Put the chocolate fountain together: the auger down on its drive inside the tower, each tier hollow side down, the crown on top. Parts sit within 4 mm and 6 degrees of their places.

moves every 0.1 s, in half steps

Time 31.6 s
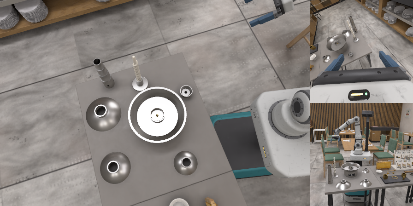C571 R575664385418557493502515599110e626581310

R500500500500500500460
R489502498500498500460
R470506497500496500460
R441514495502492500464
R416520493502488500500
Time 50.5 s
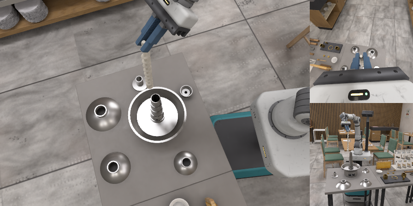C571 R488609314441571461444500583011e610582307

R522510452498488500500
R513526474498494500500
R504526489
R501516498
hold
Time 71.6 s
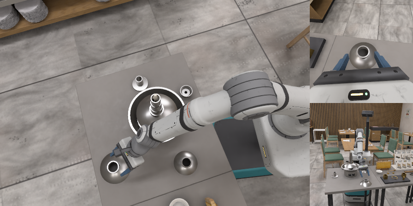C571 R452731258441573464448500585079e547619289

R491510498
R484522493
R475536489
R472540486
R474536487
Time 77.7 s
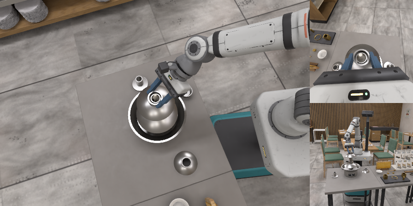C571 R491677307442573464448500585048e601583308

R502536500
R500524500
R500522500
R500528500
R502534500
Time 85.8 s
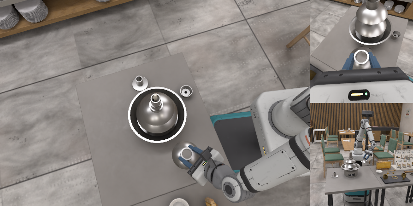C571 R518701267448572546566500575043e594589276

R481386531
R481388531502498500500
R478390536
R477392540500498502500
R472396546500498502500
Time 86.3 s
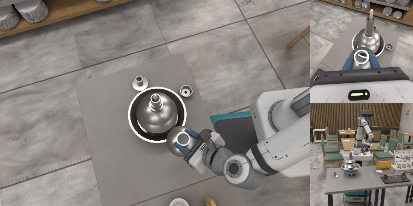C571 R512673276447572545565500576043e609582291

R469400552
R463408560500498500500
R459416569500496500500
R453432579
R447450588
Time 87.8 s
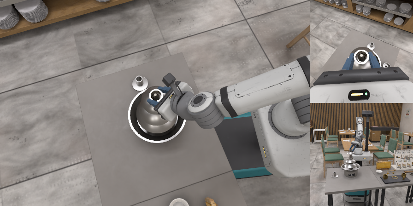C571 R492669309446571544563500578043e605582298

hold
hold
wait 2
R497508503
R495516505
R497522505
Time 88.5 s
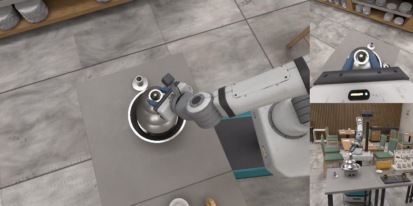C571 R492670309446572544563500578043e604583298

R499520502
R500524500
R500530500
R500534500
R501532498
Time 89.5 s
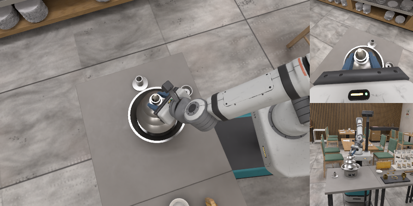C571 R492682309446572544563500578043e597584297

hold
R500500500
R500500500500500500523
hold
hold
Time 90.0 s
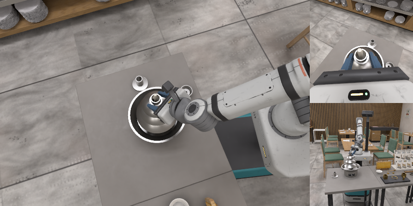C571 R492682309445571544563500578052e597584297

hold
hold
hold
R509498494
R523494484
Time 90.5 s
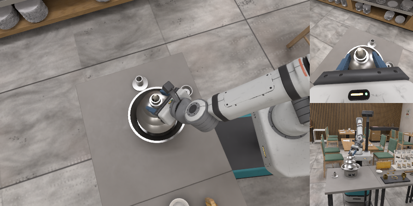C571 R493682309446571544563500578066e598584297

R544488469
R565482454500500498500
R578482449500498498520
R580482457501494498500
R568484484501488498500
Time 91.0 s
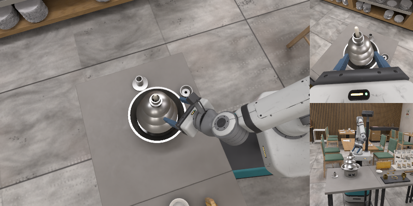C571 R509677299445571543560499580082e612581297

R549488515501482496500
R528496551503476495500
R513504583506474492500
R507512601508472492500
R507522607508472492500
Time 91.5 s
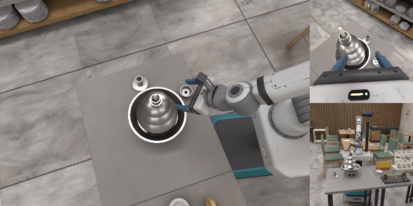C571 R515678316440573533542492591086e624580301

R511536602508468490500
R518550594509466488500
R522560585507466488500
R527570572505464486500
R528576559501464487500
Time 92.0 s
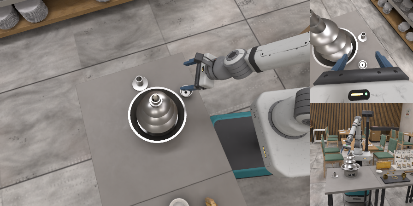C571 R520692337440578519511485598086e618580304

R529580547499464488500
R529580534496464491500
R528582524492464494500
R526582514489464498500
R525580509488464501500
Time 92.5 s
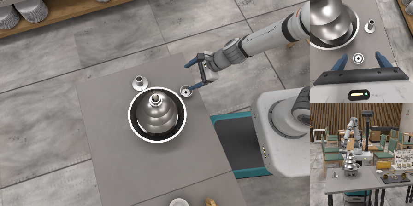C571 R526711344442581498482490598086e602584318

R523576503487464505500
R522572499484466510500
R518566498483468514500
R514558499485470516500
R512546497487476515500
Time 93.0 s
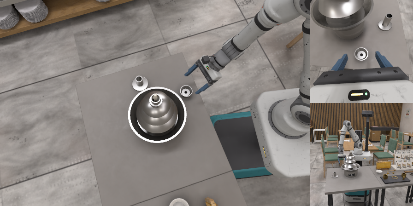C571 R531729344439573468453499588086e587596341

R508532498491484512500
R504518499494492510500
hold
hold
hold
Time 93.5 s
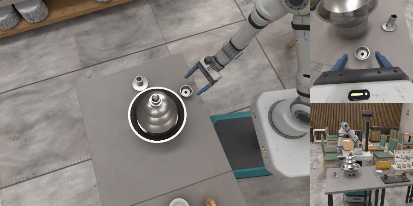C571 R532733344437568462448500586086e584603349

hold
hold
R493510496
R486522491
R476536487
R472540484
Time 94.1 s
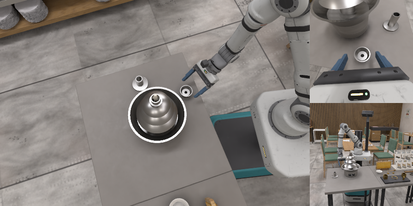C571 R529738342437568462448500586086e580606350

R474536486
R481526488
R490514494
hold
hold
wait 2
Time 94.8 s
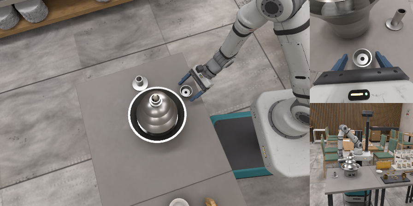C571 R525742340437568462449500586086e574611351

R500500500500500500463
hold
hold
hold
hold
hold
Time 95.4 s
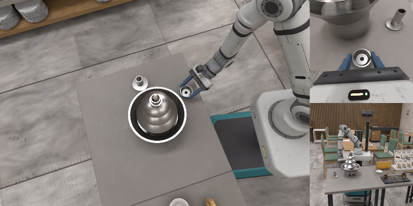C571 R525742340437568462449500586058e574611352

hold
hold
R500488500
R500470500500500500492
R500442498
R497412497
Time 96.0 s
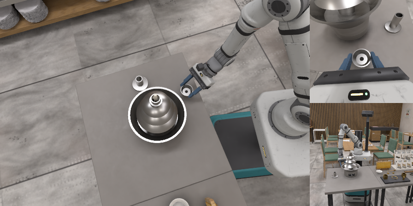C571 R525737340437568462449500586055e577606348

R492392492
R487384487
R484384483
R481384482
R479384480
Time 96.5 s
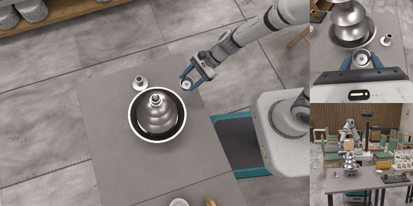C571 R522709337437568463449500586055e595589328

R477384479
R474384477
R473386473
R470388470
R466392467
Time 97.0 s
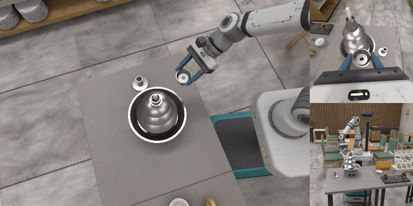C571 R516680330437568463448500586055e612582311

R458396462
R453400458
R447408449
R439420440
R434442435
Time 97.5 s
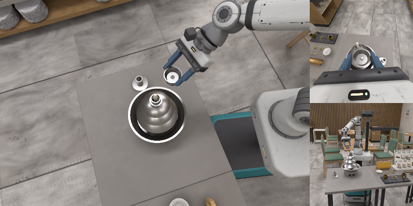C571 R504657318437569463448500586055e619580305

R434470437
R445504449
R463532465
R481542482
R494534493
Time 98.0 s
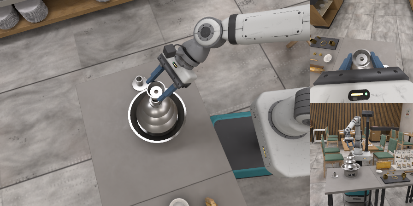C571 R492657307437568462448500586055e611581306

R500520498
hold
hold
hold
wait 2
R499506502
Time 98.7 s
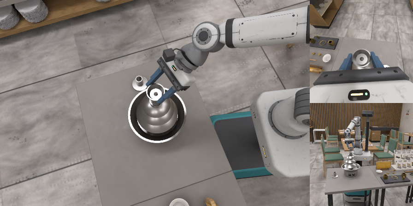C571 R492661307437568462448500586055e610581306

R497514503
R497522503
R499524502
R502526500
R502526500
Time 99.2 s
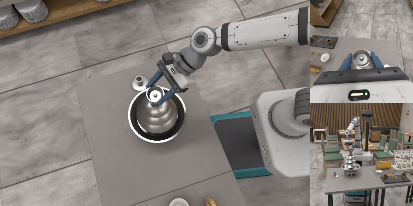C571 R491666307437568462448500586055e607582307

R500522500
R500518500
R500512500
hold
hold
hold
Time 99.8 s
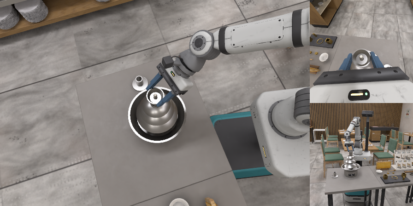C571 R491670307437568462448500586055e605582307

R500498500500500500525
hold
hold
hold
hold
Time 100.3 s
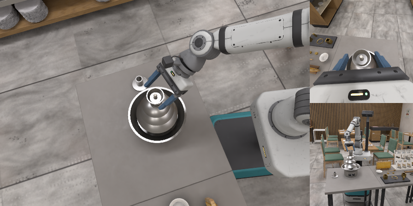C571 R491669307437568462448500586080e605582307

hold
R507496504
R517488510
R533474519
R550460529
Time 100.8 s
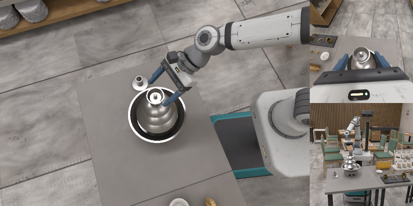C571 R496666310437568462448500586080e609582307

R564448536
R571444541
R569444541
R565446540
R555456532
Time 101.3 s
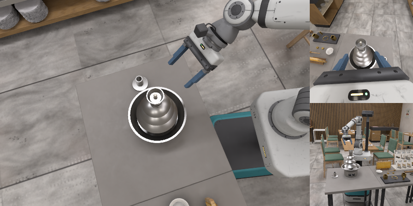C571 R512653320437568462449500586080e625580302

R540468523
R524480513
hold
hold
hold
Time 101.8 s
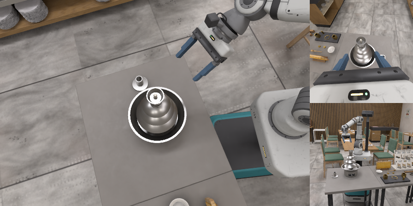C571 R517649322437568462448500586080e630580299

hold
hold
hold
hold
hold
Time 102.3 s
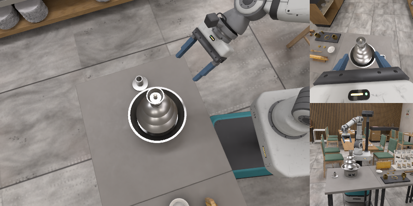C571 R517649322437568462448500586080e629580299

done
